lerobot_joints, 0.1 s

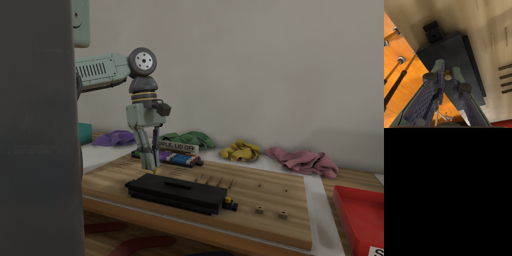R joints -66 91 76 111 71 98 71, 648 37 95, -11 -20 -97, 87 -49 0, 11. Torso joints 619. Base. Camera 66 -214 316, 95 25 -20, 26 -96 5
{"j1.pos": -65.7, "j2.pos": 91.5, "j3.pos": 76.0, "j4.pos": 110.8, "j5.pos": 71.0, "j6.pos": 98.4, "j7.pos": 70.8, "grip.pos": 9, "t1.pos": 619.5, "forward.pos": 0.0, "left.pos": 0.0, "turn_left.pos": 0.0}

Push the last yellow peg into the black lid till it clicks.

{"j1.pos": -69.2, "j2.pos": 91.9, "j3.pos": 77.8, "j4.pos": 108.2, "j5.pos": 71.8, "j6.pos": 99.0, "j7.pos": 80.3, "grip.pos": 5, "t1.pos": 621.4, "forward.pos": 0.1, "left.pos": 0.0, "turn_left.pos": 0.0}
